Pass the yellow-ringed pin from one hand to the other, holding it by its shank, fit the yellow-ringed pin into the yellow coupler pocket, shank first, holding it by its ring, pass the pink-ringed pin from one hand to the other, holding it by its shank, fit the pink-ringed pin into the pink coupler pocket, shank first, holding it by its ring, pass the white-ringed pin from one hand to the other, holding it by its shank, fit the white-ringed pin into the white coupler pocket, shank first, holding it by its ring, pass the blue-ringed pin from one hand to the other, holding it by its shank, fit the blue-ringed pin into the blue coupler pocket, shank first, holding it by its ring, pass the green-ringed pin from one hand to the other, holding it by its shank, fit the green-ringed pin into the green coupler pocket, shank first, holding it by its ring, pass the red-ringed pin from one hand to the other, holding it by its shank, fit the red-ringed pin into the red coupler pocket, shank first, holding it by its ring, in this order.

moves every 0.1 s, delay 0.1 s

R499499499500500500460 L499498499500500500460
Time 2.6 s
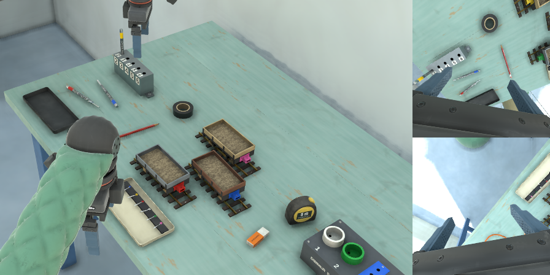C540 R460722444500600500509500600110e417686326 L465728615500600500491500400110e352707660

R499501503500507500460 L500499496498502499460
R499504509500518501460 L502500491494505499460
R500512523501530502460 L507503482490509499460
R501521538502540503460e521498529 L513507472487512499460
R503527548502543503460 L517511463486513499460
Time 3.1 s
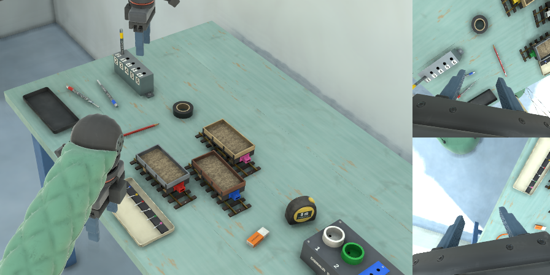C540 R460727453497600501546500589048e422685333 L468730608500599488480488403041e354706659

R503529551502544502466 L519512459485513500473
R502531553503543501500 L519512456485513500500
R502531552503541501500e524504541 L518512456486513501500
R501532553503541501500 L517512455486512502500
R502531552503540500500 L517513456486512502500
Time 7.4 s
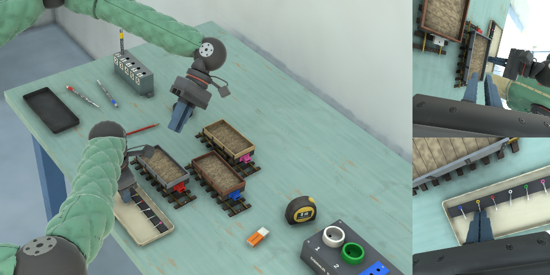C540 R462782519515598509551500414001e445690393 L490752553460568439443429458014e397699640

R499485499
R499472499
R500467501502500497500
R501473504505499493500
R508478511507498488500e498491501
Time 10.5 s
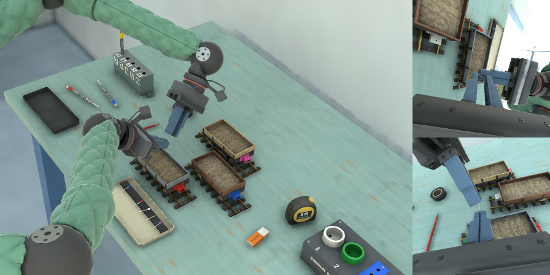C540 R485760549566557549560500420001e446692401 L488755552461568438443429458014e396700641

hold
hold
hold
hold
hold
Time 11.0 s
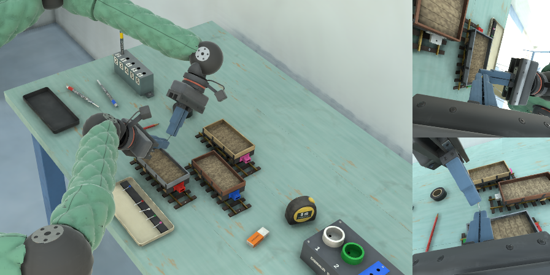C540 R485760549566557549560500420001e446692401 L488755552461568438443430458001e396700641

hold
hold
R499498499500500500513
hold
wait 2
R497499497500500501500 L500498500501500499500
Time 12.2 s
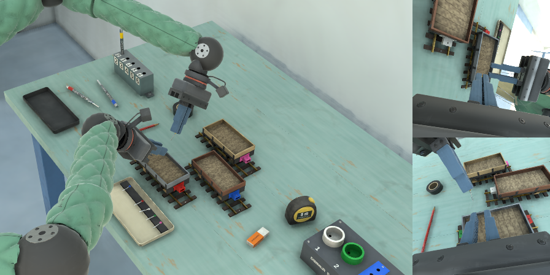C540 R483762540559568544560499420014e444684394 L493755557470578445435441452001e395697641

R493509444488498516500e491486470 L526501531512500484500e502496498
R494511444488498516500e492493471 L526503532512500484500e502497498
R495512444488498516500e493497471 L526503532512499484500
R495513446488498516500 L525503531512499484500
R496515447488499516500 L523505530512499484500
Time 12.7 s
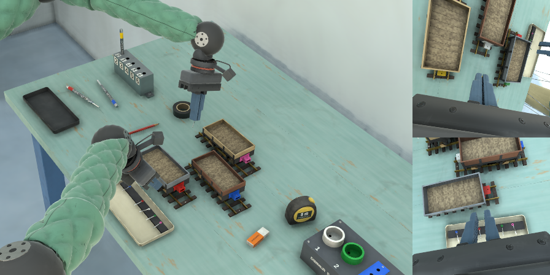C540 R481768512536589529564499423014e439678377 L506757573494592462424471442001e392695643

R497516454489499515500 L520507525511499485500
R497515464490498514500 L515507519509500487500
R498513478492498511500 L509505511507500490500
R498511490494499507500 L503506505505500493500
R498510496 L500507502
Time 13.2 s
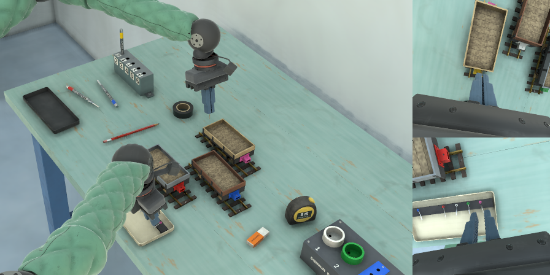C540 R480776495515598513566501425014e439683371 L514761584514597478421498439001e389696645

R499506498 L499506500
Le508498495
R499500499
L498498499
hold
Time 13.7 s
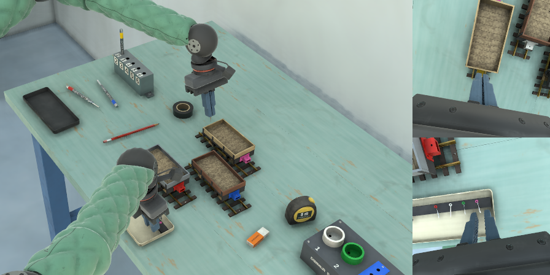C540 R480778494513598512566500425014e439684372 L515763584516597479421500439001e389696645

hold
hold
R499497499
hold
hold
R499499500
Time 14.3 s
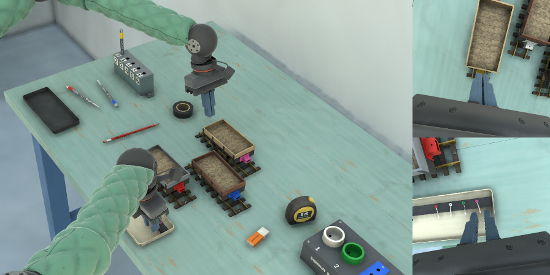C540 R480778494513598512566500425014e439684372 L514763584516597479421500439001e389696645

hold
hold
R499499499 L499500499
R499500500 L499501499
R499502500 L499503500
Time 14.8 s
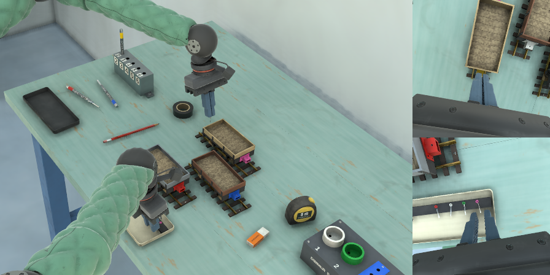C540 R480778494513598512566500425014e440684372 L515764584516597479421500439001e389696645

R499504500 L499504500
R498504500 L498504500
R498503500e503505507 L498504499
R499502499 L498503499
R499501499 L499502499
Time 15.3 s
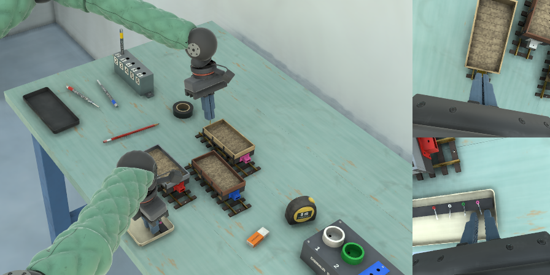C540 R480781495513598511566500425014e440684373 L514767584516597479421500439001e389698645

R499501499 L499501499
L499502499
L499503499
R499499500500500500486 L499503500
L499503500
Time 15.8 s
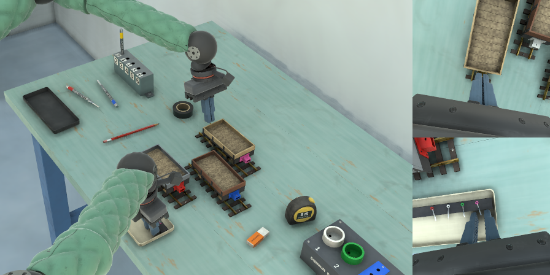C540 R480782495513598511566500425014e440685373 L515769584516597479421500439001e389698645

L499503499
L499504499
R499498499 L499504499
L499504499e508499495
L498504499
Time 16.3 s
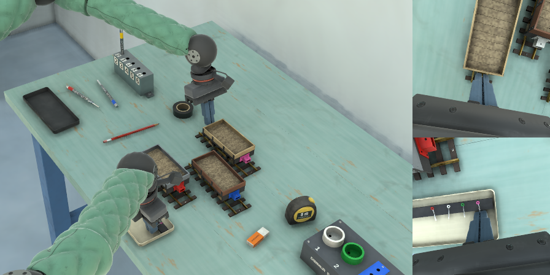C540 R480782495513598511566500425001e440685373 L515772584516597479421500439001e390699645

hold
hold
hold
L499499499500500500513
hold
hold
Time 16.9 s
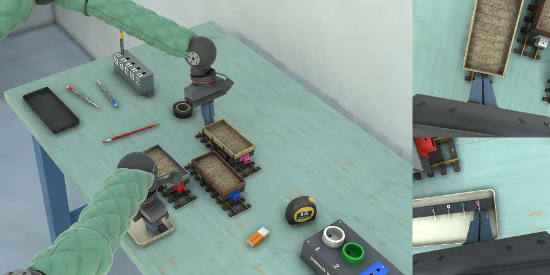C540 R480782495513598511566500425001e440685373 L514773584516597479421500439014e390699645

hold
R499492499 L499493500
R499479499 L498483500
R500470501502500498500 L497476495498500503500
R501472503504501495500 L496476487495500507500
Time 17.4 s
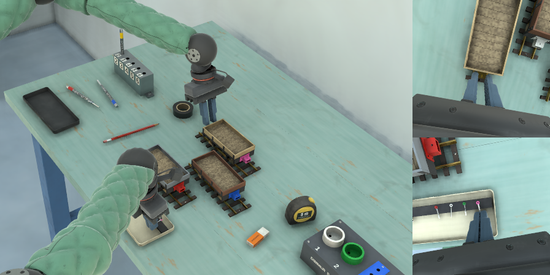C540 R480775495514598512566500425001e439682372 L514768584514597478421498439014e389698645

R505478509507501491500 L496479475492500511500e525492483
R510481518510501487500 L495480463490500514500e530492479
R514483526511502485500 L494479453489501516500e532492476
R517485531512502484500 L492479449489501516500e533495475
R519487534512502484500 L491480448489500515500e532496475
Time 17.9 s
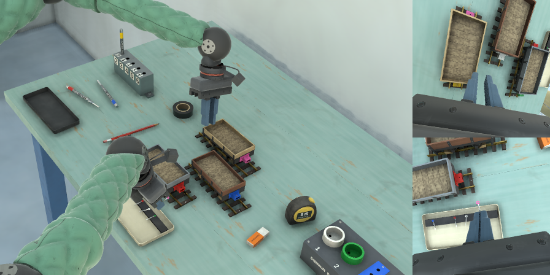C540 R486766505534590527563499423001e438679373 L512758565492592462424469442014e400694637

R520489534512501485500 L491483448489500515500e532501475
R520490534512501485500 L491484447489500515500e532503474
R520491533512502484500 L491486449489500515500e530505475
R519492530512502485500 L490489455490500514500e526507478
R516492527511502485500 L490493463491501513500e522509481
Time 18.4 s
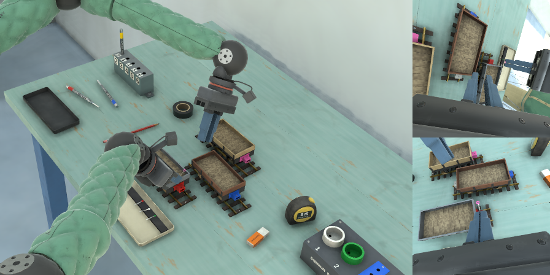C540 R496762523556571543561500421001e442685380 L509752540470578445436441451014e412693627

R513493520510501488500 L491497473492501510500
R508493512507501491500 L493500483494500508500
R505495504505501494500 L494500490496500505500e509514494
R501496501 Le508512495
hold
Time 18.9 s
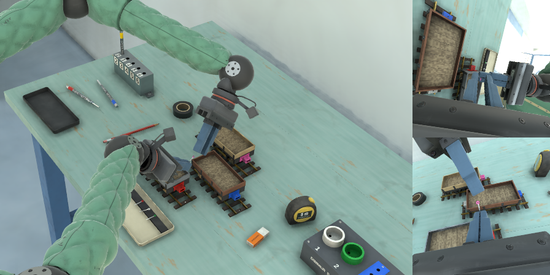C540 R500760529565558549560501420001e444694381 L506752532461568439443429458014e416698625

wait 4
L499499500
hold
hold
hold
L496502497
L493504495
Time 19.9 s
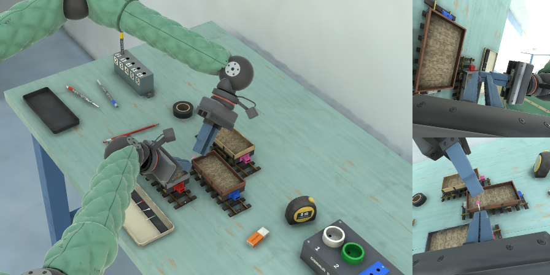C540 R500760529566557549560501420001e444694381 L507752532461568439443429458014e416698625

L493505494
L495503496
hold
L498499499
L498498499500500500486
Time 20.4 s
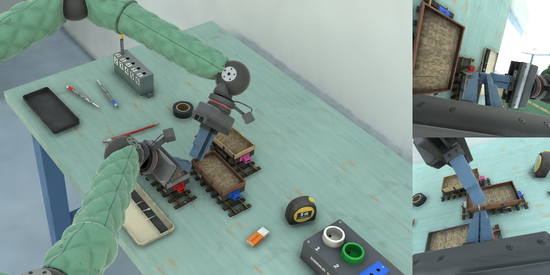C540 R500760529566557549560501420001e444694381 L505755530461569439443429458014e416699626

hold
hold
hold
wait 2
R498498500500500500513
hold
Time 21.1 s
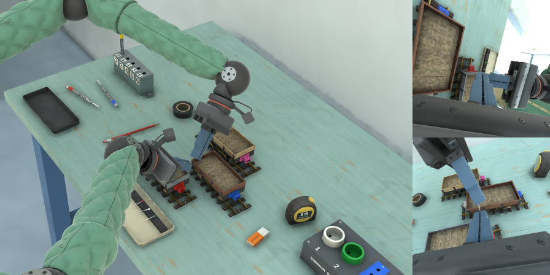C540 R500760529566557549560500420001e444694381 L504754530461568439443429458001e416699626

hold
R499498499
R497498497499500500500 L501499500501500499500
R494499495498500502500 L504499502503500496500
R488500491497501506500e498488504 L511498506505500492500
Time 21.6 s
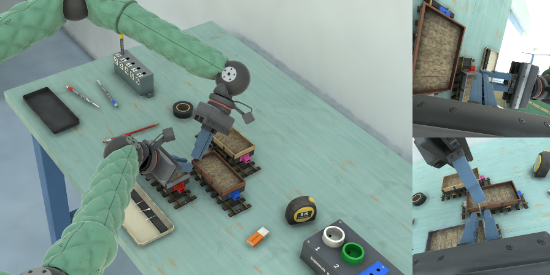C540 R499760528565559548560500420014e444693381 L505755531462570440442431456001e416698625

R482503487494502511500 L520498511508499488500e507492491
R475505484491502514500 L528499516511499486500e509489488
R472508481490502516500 L533499518512499484500e511489486
R471510480490502516500 L534502518512500484500e511492486
R471512479490502516500 L536502518511500484500e511493486
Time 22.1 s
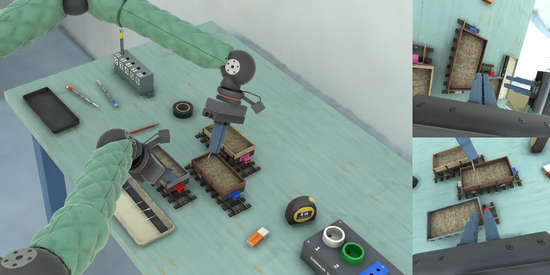C540 R488764520551578536557501418014e441681381 L519755539481586453429455446001e417693623

R470513480490502516500 L536502519512499484500
R470515480489503516500 L536503518512499484500
R472516481489503516500 L533504517511500484500
R475517483490502516500 L528506515511500484500
R479518486491502515500 L522507512510499486500e507497491
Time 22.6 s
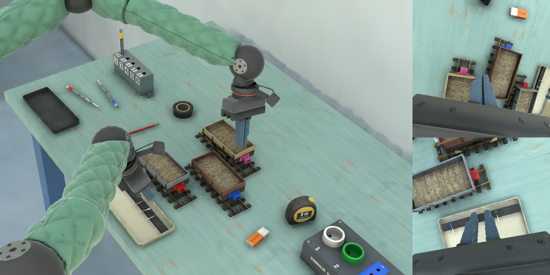C540 R475772510528594519553501415014e440679381 L537758549506596472421487440001e419689619

R485516490492502513500 L513506506508499489500
R491512494494501509500 L505506502505500493500
R495508497496501505500 L500506500
R498503499498500502500 L499505500
R499500499499500501500 L499502499
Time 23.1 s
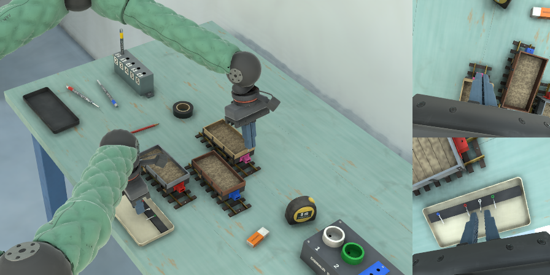C540 R471778508515598509551500414014e442682384 L541763551516597479421500439001e419688619

hold
hold
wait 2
R499499500
L498500499
R499501499 L498503499
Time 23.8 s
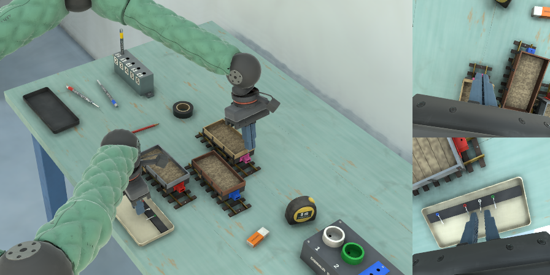C540 R471778508515599509551500414014e442682385 L541763551516597479421500439001e419688619

R499502498 L498504500
R499504498 L499504500
R499504499 L499504499
R499503500 L499504499
R499502500 L498503499
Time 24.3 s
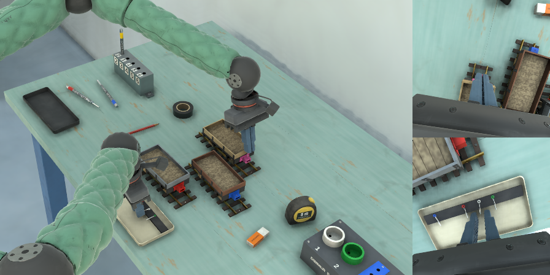C540 R471780507515599509551500414014e442684385 L541766551516597479421500439001e420690619

R499502499 L498502499
L499501499
R499500499 L499501499
L499503499
R499499499500500500486 L499504499
